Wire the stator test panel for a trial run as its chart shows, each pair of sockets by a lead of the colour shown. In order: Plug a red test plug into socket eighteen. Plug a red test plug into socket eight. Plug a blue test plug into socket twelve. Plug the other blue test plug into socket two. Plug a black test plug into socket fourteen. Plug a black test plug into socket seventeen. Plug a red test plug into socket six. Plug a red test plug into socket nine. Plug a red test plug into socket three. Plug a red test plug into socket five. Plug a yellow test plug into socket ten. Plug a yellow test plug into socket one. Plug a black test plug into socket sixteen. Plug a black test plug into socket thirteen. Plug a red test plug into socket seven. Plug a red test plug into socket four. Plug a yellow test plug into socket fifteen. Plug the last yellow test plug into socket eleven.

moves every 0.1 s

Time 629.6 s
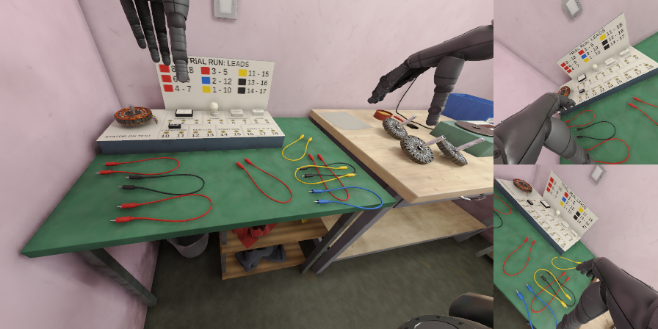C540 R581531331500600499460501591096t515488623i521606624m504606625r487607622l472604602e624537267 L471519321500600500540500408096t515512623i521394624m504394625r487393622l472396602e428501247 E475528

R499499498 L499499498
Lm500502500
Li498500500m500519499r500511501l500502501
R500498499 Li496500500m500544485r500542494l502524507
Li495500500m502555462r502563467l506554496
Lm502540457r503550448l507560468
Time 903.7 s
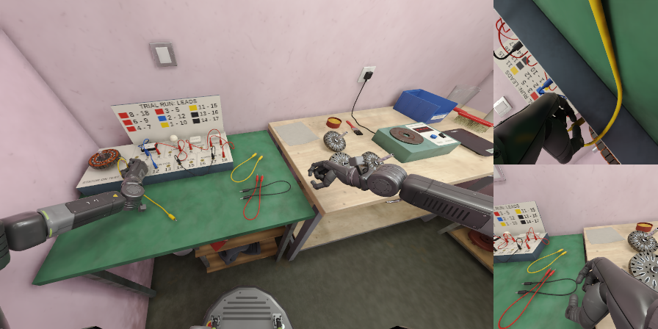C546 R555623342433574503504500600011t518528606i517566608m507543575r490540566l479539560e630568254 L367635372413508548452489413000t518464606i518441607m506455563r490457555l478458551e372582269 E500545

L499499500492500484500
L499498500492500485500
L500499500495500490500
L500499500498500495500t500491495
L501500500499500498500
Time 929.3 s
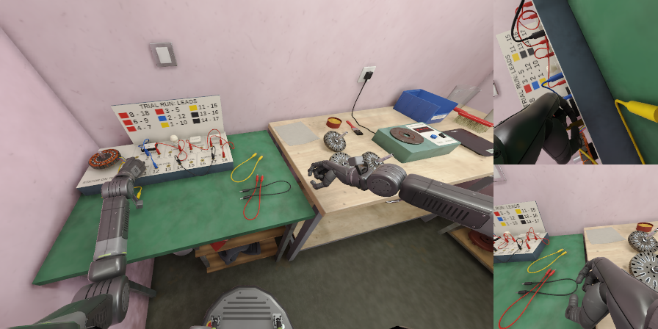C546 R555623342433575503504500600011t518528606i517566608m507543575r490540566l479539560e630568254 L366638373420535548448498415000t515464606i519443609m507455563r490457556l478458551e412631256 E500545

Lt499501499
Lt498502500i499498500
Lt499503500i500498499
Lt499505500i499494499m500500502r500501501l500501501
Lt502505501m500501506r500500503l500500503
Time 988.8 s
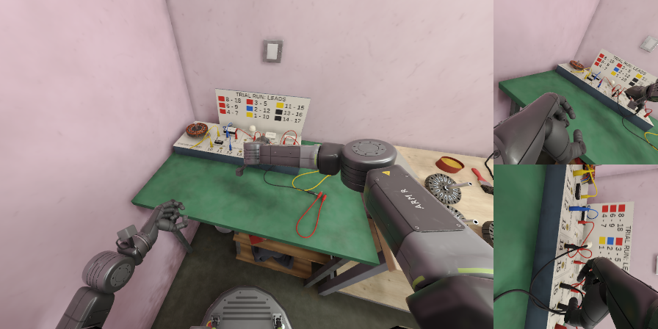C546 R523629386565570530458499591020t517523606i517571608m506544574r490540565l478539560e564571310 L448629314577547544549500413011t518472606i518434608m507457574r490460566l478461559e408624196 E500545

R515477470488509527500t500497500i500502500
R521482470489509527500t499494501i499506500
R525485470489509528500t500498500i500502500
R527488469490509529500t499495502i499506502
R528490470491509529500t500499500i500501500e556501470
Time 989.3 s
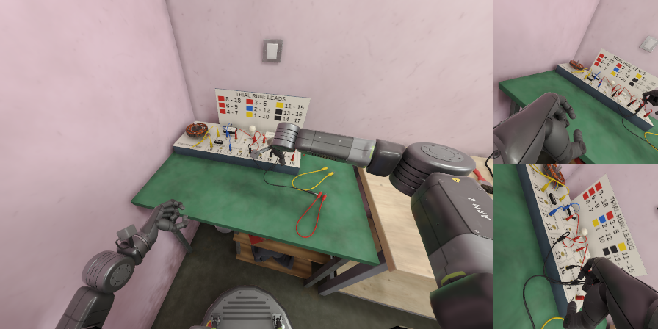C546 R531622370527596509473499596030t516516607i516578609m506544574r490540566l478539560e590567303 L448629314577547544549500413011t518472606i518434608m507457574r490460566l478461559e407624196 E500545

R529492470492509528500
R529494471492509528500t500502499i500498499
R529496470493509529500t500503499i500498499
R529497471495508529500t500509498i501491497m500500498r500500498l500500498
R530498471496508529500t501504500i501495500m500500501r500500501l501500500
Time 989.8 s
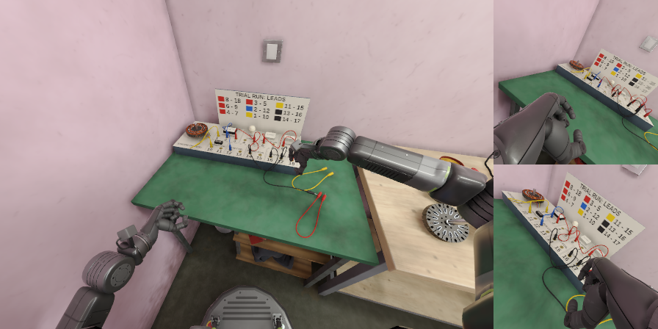C546 R543620355480598498488499599021t516522606i517572606m506544573r490540565l478539559e614570283 L448629314577547544549500413011t518472606i518434608m507457574r490460566l478461559e407624196 E500545

R530499471496509529500t501504500i501496500m500500499r500500499l501500499
R530502471497509530500t501511497i501491497m500500498r500500498l500500498
R528505473498508529500t500501500i500496501m500500501r500500501l500500501
R521507480499507525500t500500501i500498502
R513508488500505519500t501499502m500500502r500500502
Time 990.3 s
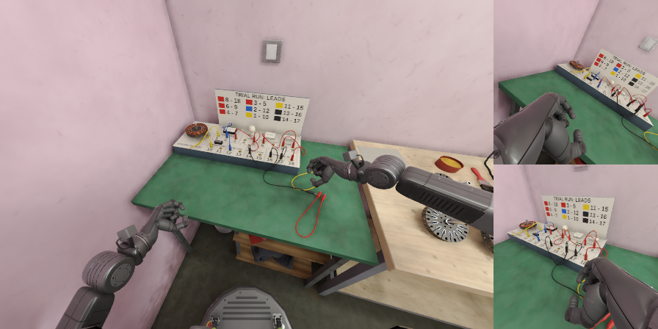C546 R554621343437578501502500600014t517526606i517566608m506543574r490540566l479539560e629570257 L448629314577547544549500413011t518472606i518434608m507457574r490460566l478461559e407624197 E500545

R506507495500503511500t500499500i500498500
R501505499t501507497i502491496m500500498r500500498l500500498
R499502501t500501500i500499500m499500500r499500500l500500499
Ri499503501r500500501
Ri499505502m500500501r500500501l500500501
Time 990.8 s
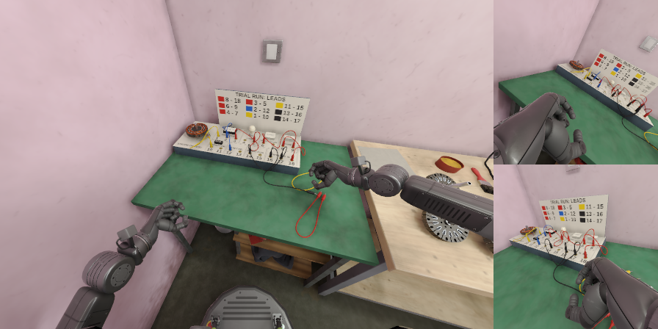C546 R555622342433574502504500600011t517528606i518565607m506543574r490540566l479539559e630570253 L448629314577547544549500413011t518472606i518434608m507457574r490460566l478461559e407624196 E500545

hold
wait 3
R498500502
R497500502
hold
hold
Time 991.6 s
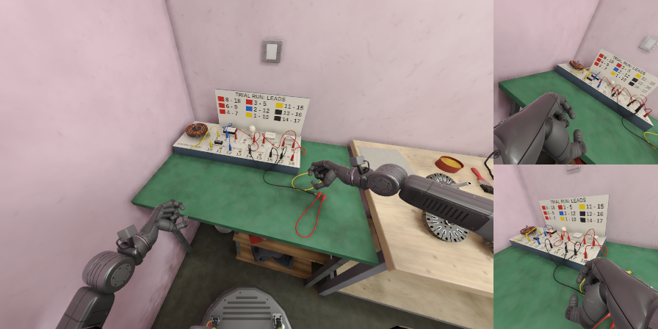C546 R555622342433574502503500600012t517528606i518566608m506543574r490540566l478539560e630571254 L448629314577547544549500413011t518472606i518434608m507457574r490460566l478461559e407624196 E500545

hold
B500500497
B500500485
B499500467
B499500451
B499500443
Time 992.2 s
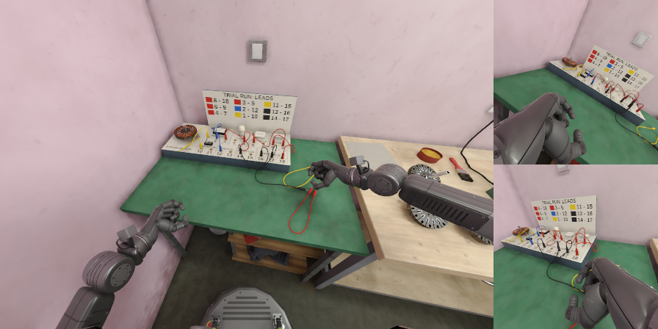C546 R555623342433574502503500600012t517528606i518566608m506543574r490540566l478539560e630571254 L448629314577547544549500413011t518472606i518434608m507457574r490460566l478461559e407624196 E500545

B499500442
B498500452
B499500467
B500500486
hold
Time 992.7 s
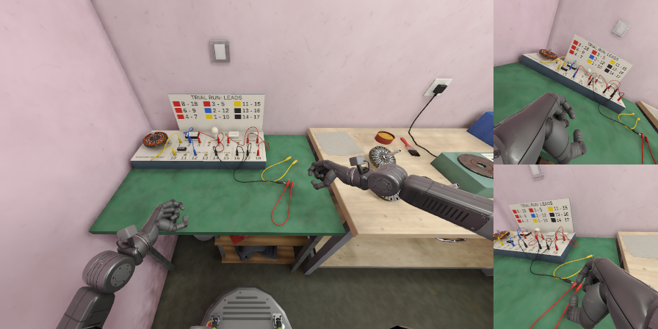C546 R555622342433574503504500600012t517528606i518566608m506543574r490540566l478539560e630571254 L448629314577547544549500413011t518472606i518434608m507457574r490460566l478461559e407625197 E500545

hold
L507500506499503503500 B500500499
L516500510498506505500
L527500518497507506500
L535501523497508507500
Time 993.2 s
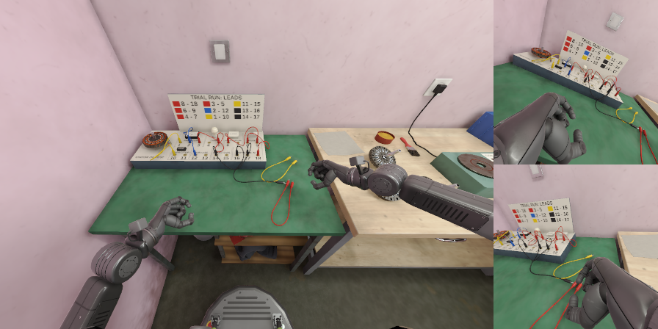C546 R555622342433574502503500600012t517528606i518566608m506543574r490540566l478539560e630571254 L454629317577552538544501410011t518472606i518434608m507457574r490460566l478461559e408628204 E500545

L543502528497508507500
L547503531497508507500
L550503532498507507500
L551504532498507508500
L551504531498508507500
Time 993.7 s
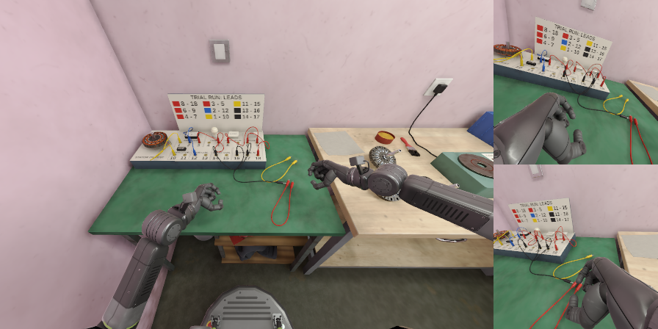C546 R555623342433574502504500600012t517528606i518566608m506543574r490540566l478539560e630571254 L477632331574562526532502405011t518472606i518434608m507457574r490460566l478461559e421638230 E500545

L550505531499508507500e516499557
L550506531499508507500e504492560
L548507531499507508500e502487561
L548508530499507507500e505482561
L549509530499507507500e506476561
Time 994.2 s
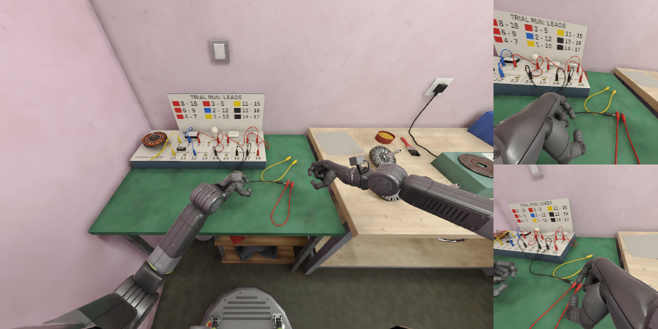C546 R554622342433574502503500600012t517528606i518566608m506543574r490540566l478539560e629571253 L502635346568572515518503402011t518472606i518434608m507457574r490460566l478461559e426634259 E500545

L548511531500507507500e514475556
L547513530500507507500e527478545
L547517529500508507500
L546519527500508507500
L538521523500507507500
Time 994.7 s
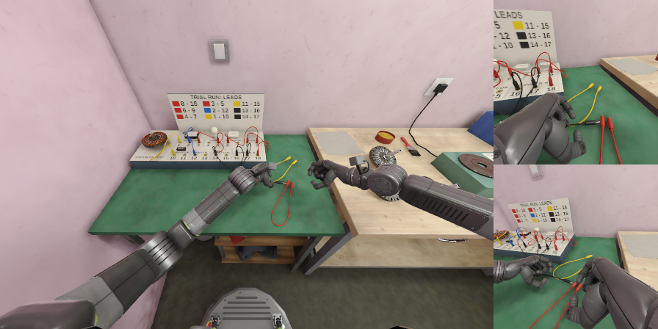C546 R554623342433574502503500600012t517528606i518566608m506543574r490540566l478539560e629571253 L526643360559581506505504400011t518472606i518434608m507457574r490460566l478461559e440623281 E500545

L530522518501507506500e528480522
L518520510501507506500e513480520
L508516505501507506500e503482518
L502510501e499488512
L499505500500502501500e498493507
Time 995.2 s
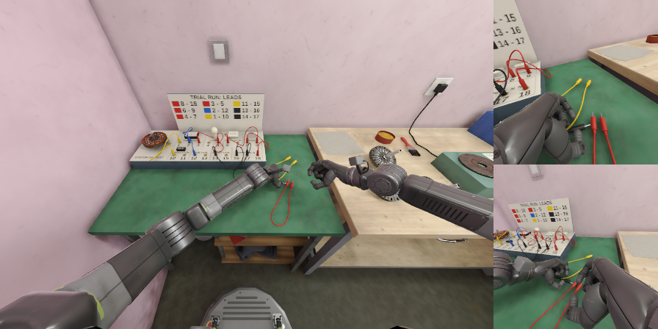C546 R554623342433574502503500600012t517528606i518566608m506543574r490540566l478539560e629571253 L535653365550586501493505400011t518472606i518434608m507457574r490460566l478461559e446614290 E500545

L499501499500500500500
hold
hold
L499499499
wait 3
L498498498
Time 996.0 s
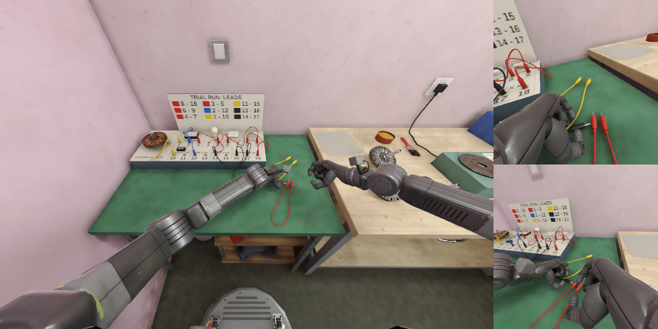C546 R554623342433574502503500600012t517528606i518566608m506543574r490540566l478539560e629571253 L535653365550586501493505400011t518472606i518434608m507457574r490460566l478461559e446613291 E500545

hold
L499498498
hold
hold
L500505497500504500500
L500510495500508500500
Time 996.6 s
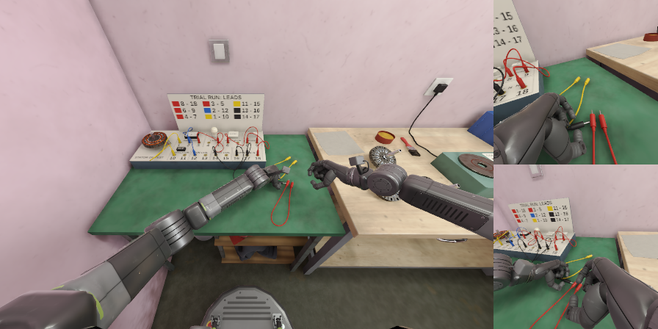C546 R554623342433574502503500600012t517528606i518566608m506543574r490540566l478539560e629571253 L535655364550587499490505401011t518472606i518434608m507457574r490460566l478461559e446613291 E500545

L499512496
L499508498t500497500i500503500
L500505498t500495500i500505500
L500502499i501505500
Li500500499
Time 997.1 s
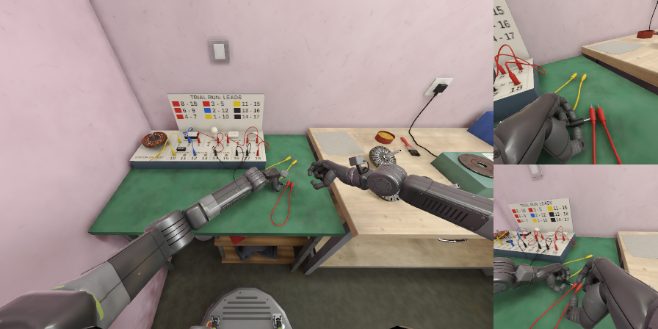C546 R554623342433574502503500600012t517528606i518566608m506543574r490540566l478539560e629571253 L535658364550586497486505401005t518467606i518438608m507457574r490460566l478461559e446614291 E500545

L499502499
Lt499499501
L499503499t499498500
hold
Lt500498501
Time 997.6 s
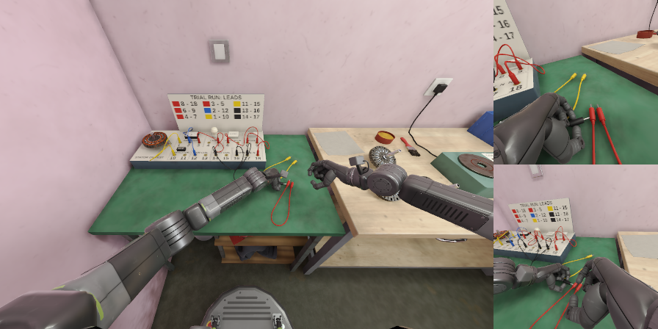C546 R554623342433574502503500600012t517528606i518566608m506543574r490540566l478539560e629571254 L535658364550586497486505401003t518465605i518436607m507457574r490460566l478461559e446614291 E500545

hold
Lt499498501
hold
hold
hold
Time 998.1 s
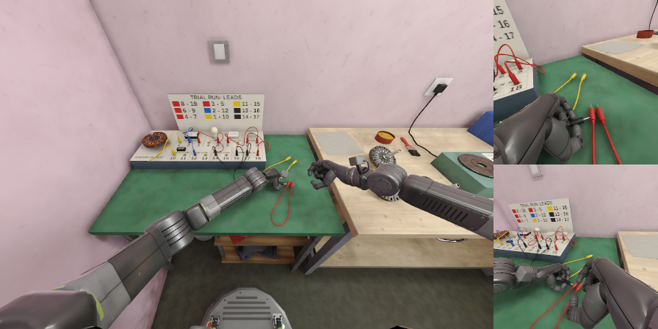C546 R554623342433574502503500600012t517528606i518566608m506543574r490540566l478539560e629571254 L535658364550586497486505401001t519463606i518436607m507457574r490460566l478461559e446614291 E500545

Lt499503500i500501500
Lt499500499i500504499m500500499r500499498l501500499
Lt500496497i501507497m500500497r500500497l501500497
Lt500493497i502508497m500500497r500500497
Li501507497m500500497r500500497l500500497
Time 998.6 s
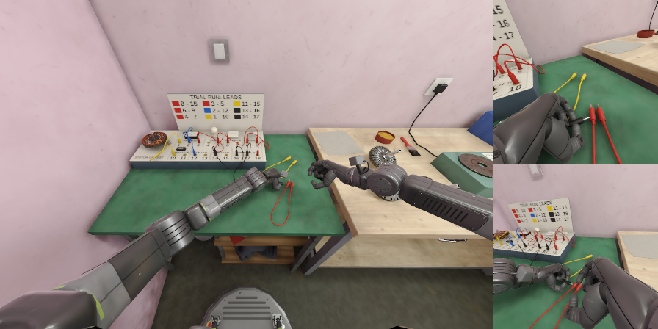C546 R554623342433574502503500600012t517528606i518566608m506543574r490540566l478539560e629571253 L535658364550586497486505401000t519462604i519440606m507457571r490460563l479461557e446614291 E500545

Lm500500497r500500497
Lm500500497r500500497l500500498
Lt500494498m500500497r500500497l501499498
Lt500494497m500500497l501499498
L498501499500500500500i501507497m500500497r500499497l500499498
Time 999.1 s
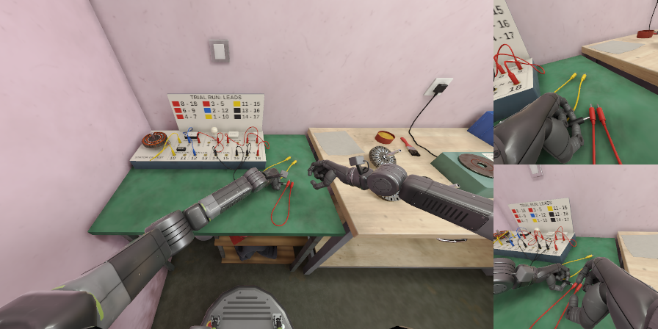C546 R554623342433574502503500600012t517528606i518566608m506543574r490540566l478539560e629571253 L535658364550586497486505401000t519462605i518440606m507457566r490460559l479460553e446614291 E500545

hold
Lm500499498l500499498
hold
Lm500499498r499499499l500499499
hold
L498497499
L498492499r500498499
L498485500t500495498i501506498
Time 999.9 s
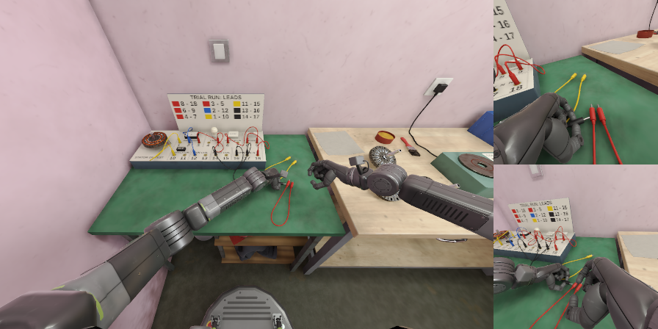C546 R554623342433574502503500600012t517528606i518566608m506543574r490540566l478539560e629571253 L535657364550587497486505401000t519462605i518440606m507455563r490458556l478458551e445614291 E500545

L497480500500501500500t499498499i500503499
L493472501501504505500t499499500i500502500
L487466503502507510500
L479462506503511516500t500497499i500503499m500500501r500500501e486469524
L470463508504514520500t501496498i501504498
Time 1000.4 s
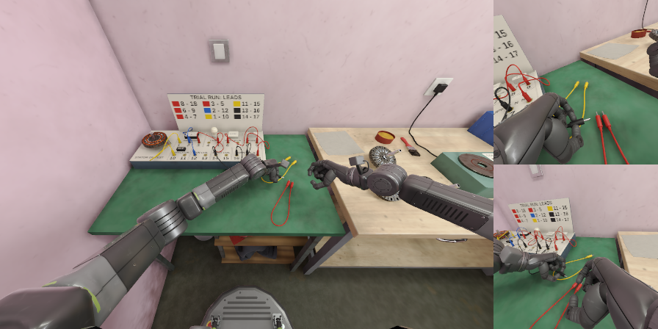C546 R554623342433574502503500600012t517528606i518566608m506543574r490540566l478539560e629571253 L530644365539592496477505403000t518463606i518440607m507455563r490457556l478458551e441607297 E500545

L463466511506516522500t501495497i501505497
L459472511507517523500t501494497i501506497m500500499r500500499
L456478512509516522500t501493497i501506497
L454481513510516521500t500496499i500503499
L453486514511516520500t500497499
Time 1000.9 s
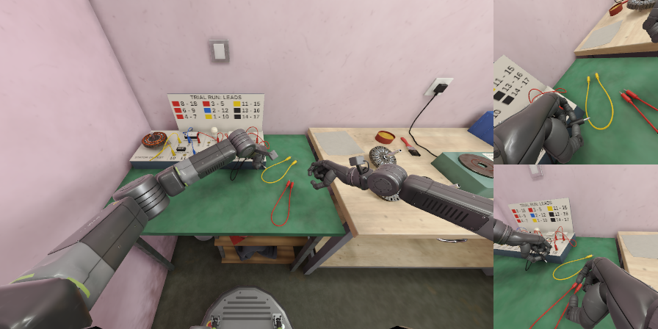C546 R554623342433574502503500600012t517528606i518566608m506543574r490540566l478539560e629571253 L509632372502600504450504414000t518462605i518440607m507455562r490457556l478458551e430592304 E500545

L453488514512516520500t500498499i500502499
L452492514514516520500m500500501
L451492514515516519500t500497499i500503499r500500501e467486497
L451495514516516517500e465488494
L452496515516516516500
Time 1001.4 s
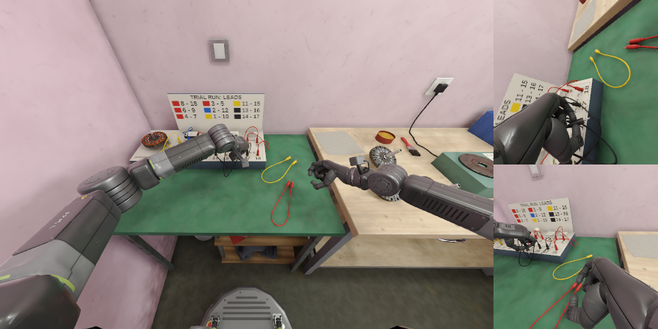C546 R554623342433574502503500600012t517528606i518566608m506543574r490540566l478539560e629571253 L484627380474592531427502432000t518462606i518440607m507455563r490457556l478458551e415585304 E500545

L451498516517516516500
L452498516519516514500
L452499516520516513500
L453500517520516512500
L454502520520516511500
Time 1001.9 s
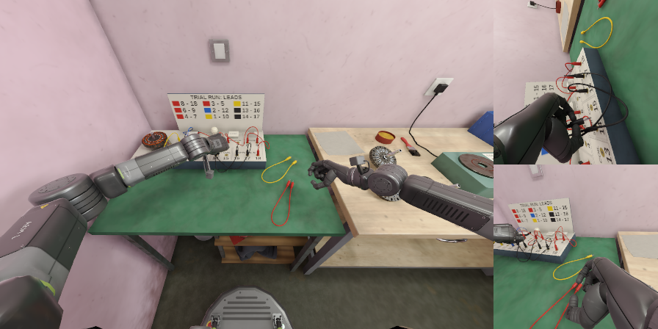C546 R555622342433574502503500600012t517528606i518566608m506543574r490540566l478539560e630571253 L461626390468569565411501455000t518462606i518440607m507455563r490457557l478458551e398584296 E500545

L456503522521515509500t501496498i501504498
L465508521519513507500t501497498i501503498
L475512517516511505500t500497498
L486513511510507503500
L493511505i500503499
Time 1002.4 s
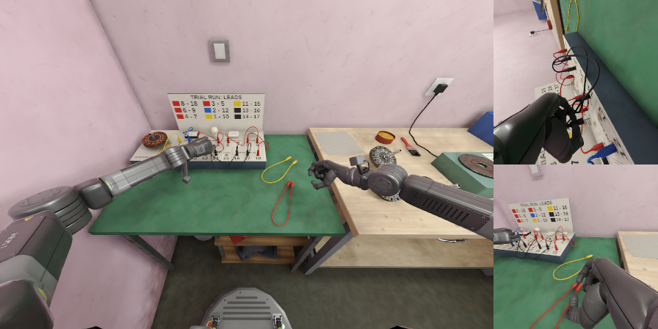C546 R555623342433574502503500600012t517528606i518566608m506543574r490540566l478539560e630571253 L446630401477543587403500475000t518462606i519440607m507455563r490457557l478458551e393588290 E500545

L499507501
L499504500
Lt501495498i501505498
Lr500500499
Lt501494497i501506497
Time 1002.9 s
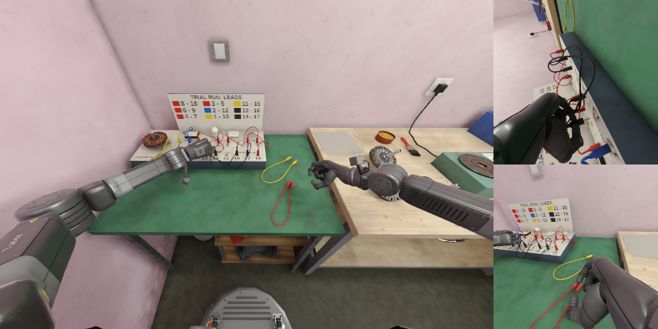C546 R555623342433574502503500600012t517528606i518566608m506543574r490540566l478539560e630571253 L446632401477542588403500475000t518462606i518440607m507455563r490457556l478458551e393589290 E500545

Lt501493496i501507497m500500499
Lt501492496
L500501500501500499500
L499504500503500496500
L497508500504500495500i502508497
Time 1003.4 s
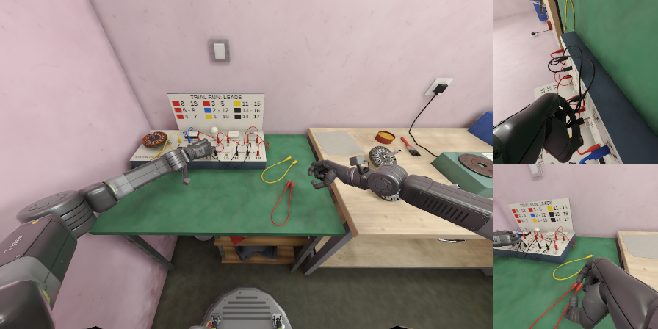C546 R555623342433574502503500600012t517528606i518566608m506543574r490540566l478539560e630571253 L446632402479542588403503475000t518462606i518441607m507455562r490457556l478458551e394591290 E500545

L497509500
L498508500501500499500
L500504500
L500503499
hold
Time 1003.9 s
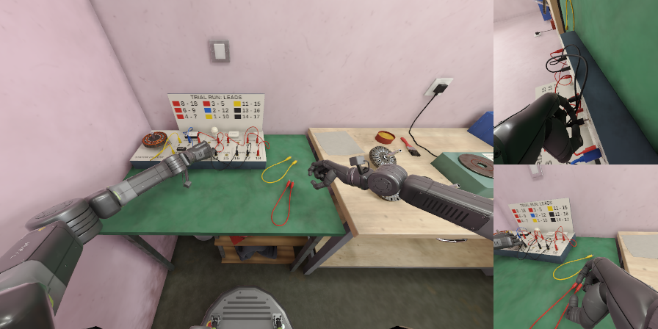C546 R555622342433574502503500600012t517528606i518566608m506543574r490540566l478539560e630571253 L446635402480540589403507475000t517462606i519441607m507455562r490457556l478458551e395595288 E500545

hold
hold
L499504500t502489494i501511494m500500501
L499506500t503481488i503517489r500500501l500501501
L498509499t504477483i504522485
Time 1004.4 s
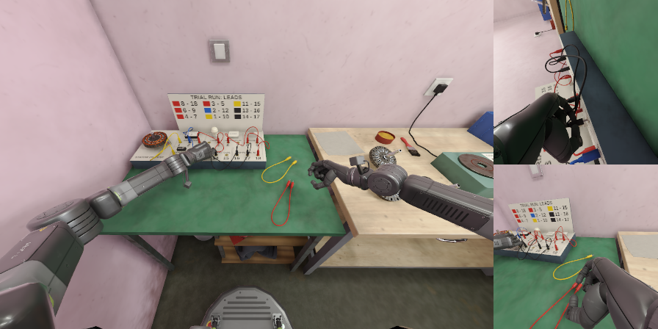C546 R555622342433574502503500600012t517528606i518566608m506543574r490540566l478539560e630571253 L446636402480540589403507475000t516462606i518441607m507455563r490457556l478458551e396596288 E500545

L498511499t505476483r499500500
L498514499l500499499
L498518499
L497521499m500500499
L497521500
